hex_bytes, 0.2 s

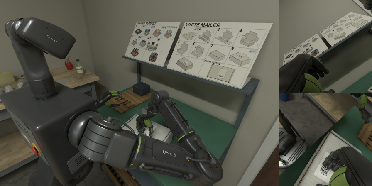R 26 522 520, 17 96 -22, -79 26 56, 43, tips 15 18 125, 20 76 126, 4 75 125, -12 77 121, -28 78 109. L -130 451 719, 76 50 42, -43 87 -25, 38, tips 15 -20 125, 21 -73 126, 4 -73 125, -12 -73 122, -27 -75 109. Base. Camera 1501, -1 48 88, 100 1 0

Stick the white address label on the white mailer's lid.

80680E8168008008008B58008008008008008008008008008008008008008008007F68018028008008009BC800800800800800800800800800800800800800800800800800800
